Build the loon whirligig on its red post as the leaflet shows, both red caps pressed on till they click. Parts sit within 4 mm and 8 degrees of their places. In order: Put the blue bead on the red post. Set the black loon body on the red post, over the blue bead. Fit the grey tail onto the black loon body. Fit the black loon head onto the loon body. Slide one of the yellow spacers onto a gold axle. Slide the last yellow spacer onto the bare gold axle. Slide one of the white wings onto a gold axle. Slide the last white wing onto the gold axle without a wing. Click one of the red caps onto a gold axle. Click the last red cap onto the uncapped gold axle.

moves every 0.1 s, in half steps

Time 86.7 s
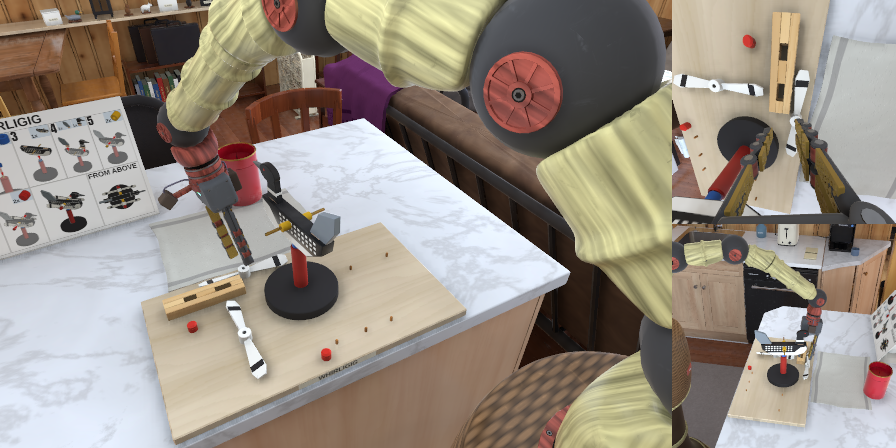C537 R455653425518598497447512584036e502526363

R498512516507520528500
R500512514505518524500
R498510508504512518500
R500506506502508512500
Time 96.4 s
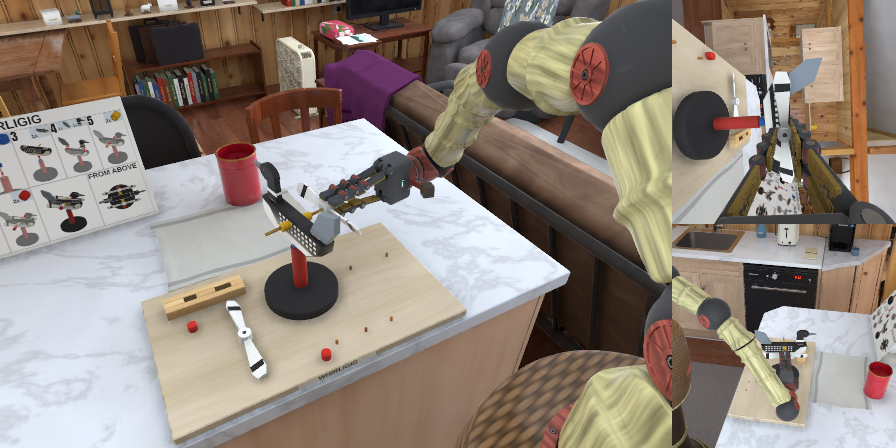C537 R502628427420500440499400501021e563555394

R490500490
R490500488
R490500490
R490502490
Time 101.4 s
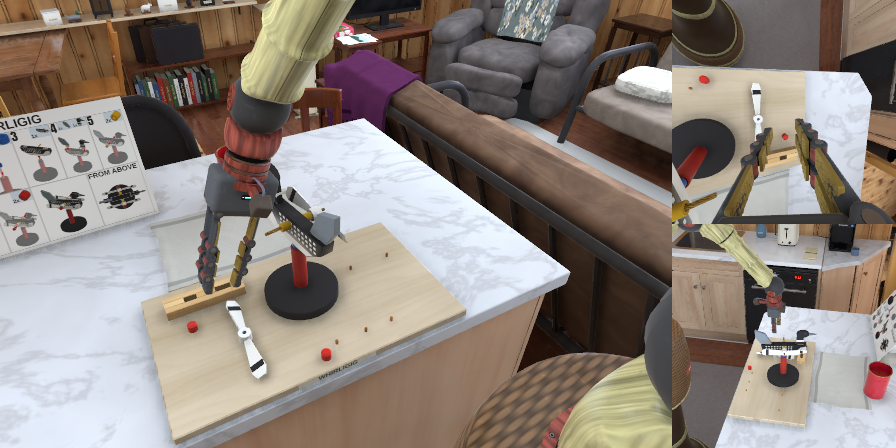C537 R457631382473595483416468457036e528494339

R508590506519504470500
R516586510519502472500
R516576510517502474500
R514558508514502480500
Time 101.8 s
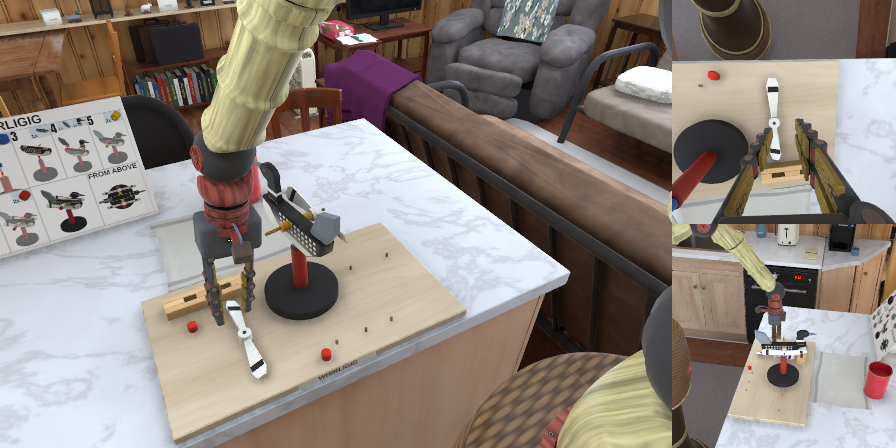C537 R459649384492600495411491456036e516502341

R512540504510502486500
R510524502506502492500
R508514502504502496500
R506510500502500498500
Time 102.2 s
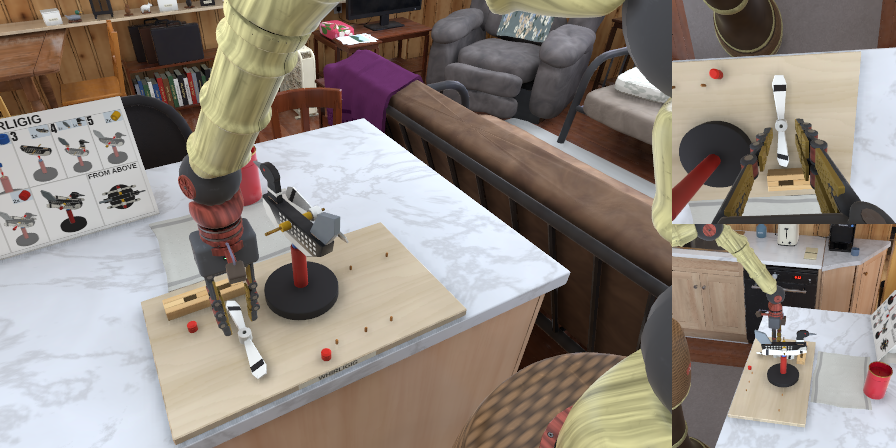C537 R460655385499600500410499457036e512505342

hold
hold
hold
R504500500
hold
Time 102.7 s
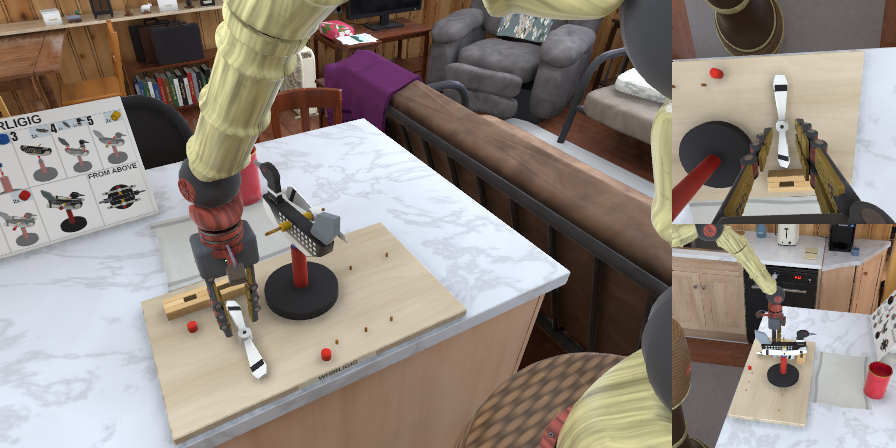C537 R460655385500600500410500457036e512506342

R506500500
R508500502
hold
hold
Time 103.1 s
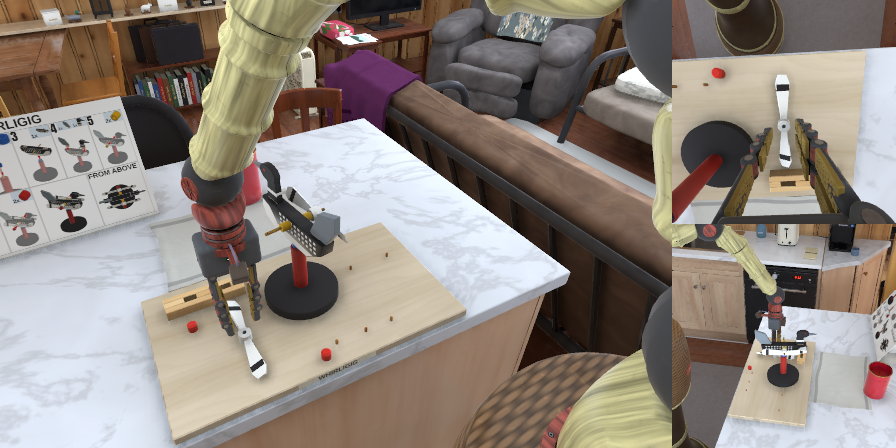C537 R461655385500600500410500457036e512506342

hold
R504518500
R506534502
R508546502
R504542502
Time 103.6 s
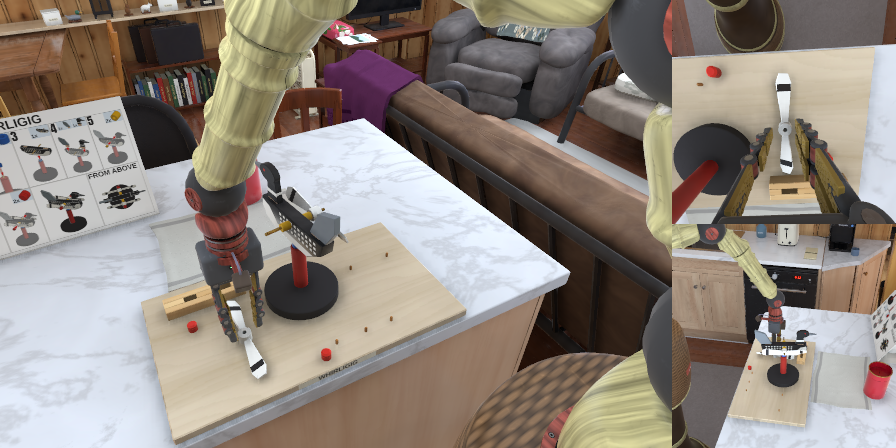C537 R462661385500600500410500457036e510509344

R504538500
R504528500
R504516498
hold
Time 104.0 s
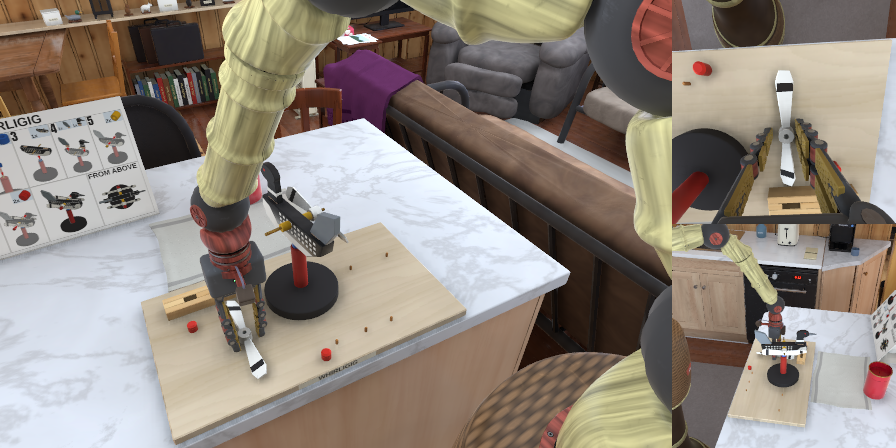C537 R462667386500600500410500457036e509513345

hold
R504500500500500500464
hold
hold
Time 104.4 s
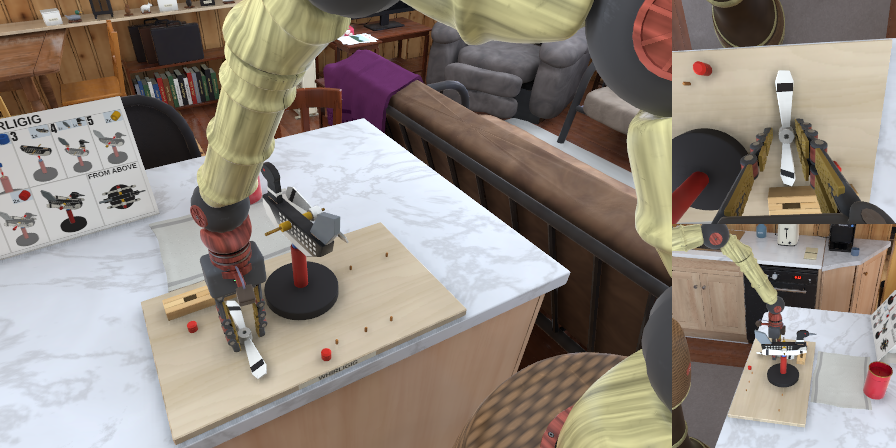C537 R462667386500600500410500457036e508513345

hold
hold
hold
hold
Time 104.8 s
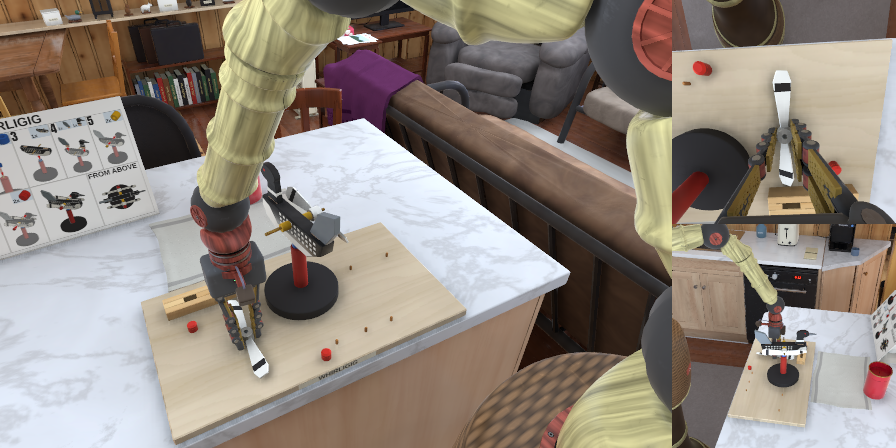C537 R462667386500600500410500457022e508513345

hold
hold
hold
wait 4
R500500498
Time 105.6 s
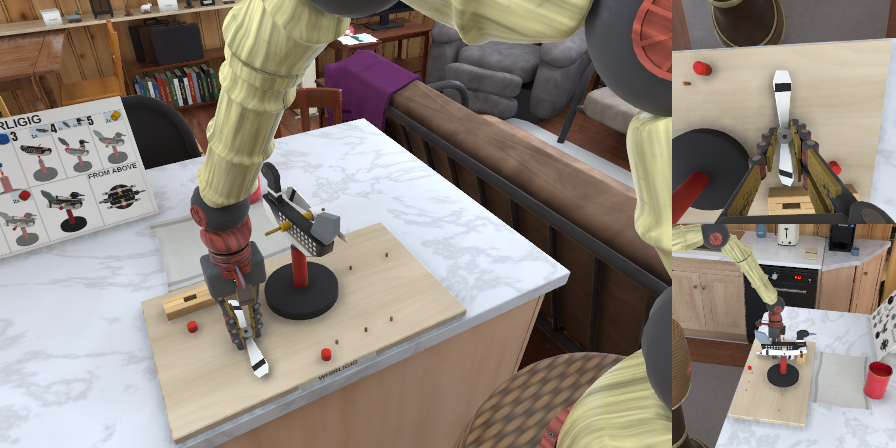C537 R462667386500600500410500457021e508513345

hold
hold
hold
R504476500
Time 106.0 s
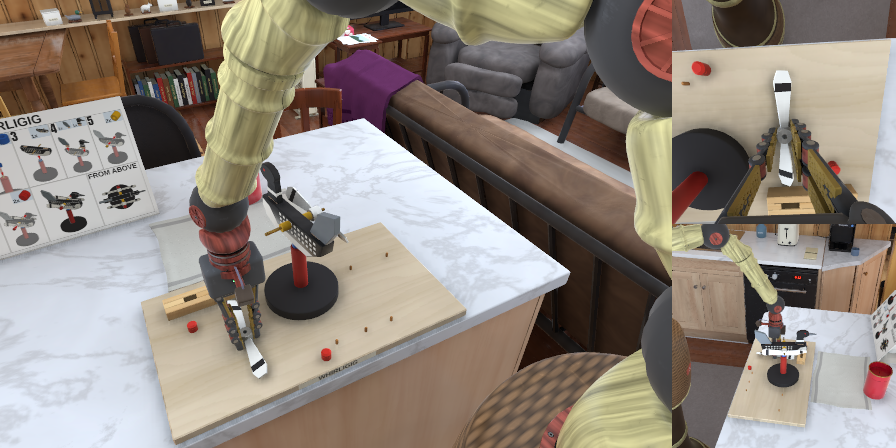C537 R462667385500600500410500457021e508514345

R502448500502500500500
R496418506506500492500
R492410512508498482500
R483408522515498474500
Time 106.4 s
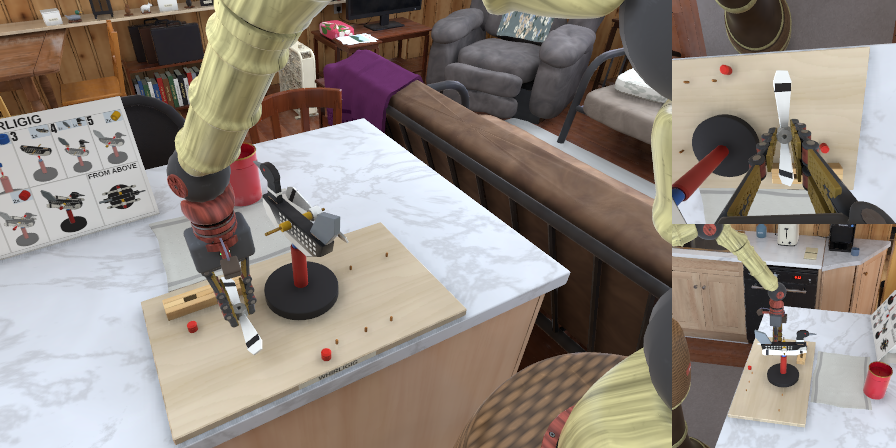C537 R460650387507600505411508456021e511505341

R481416528519496470500
R479422528521496467500
R485430526521496465500
R489442522521498467500
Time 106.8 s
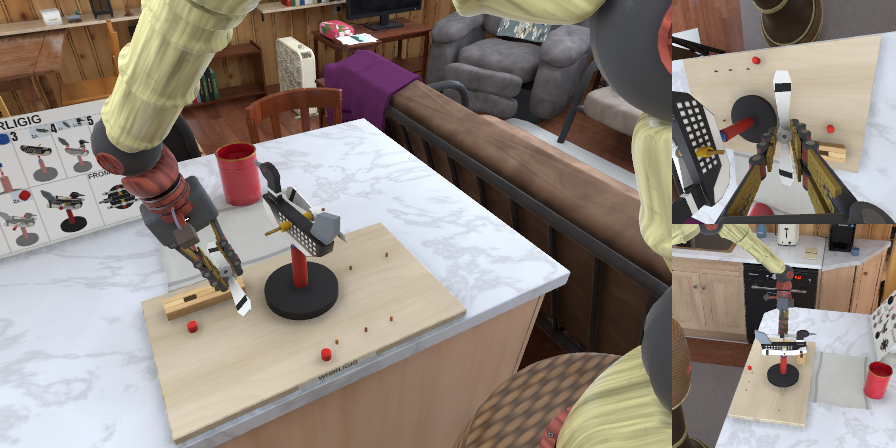C537 R456635393529594518417534457021e505503336

R494454518521498467500
R498466514521496467500
R502476512523496467500
R506486508523496467500
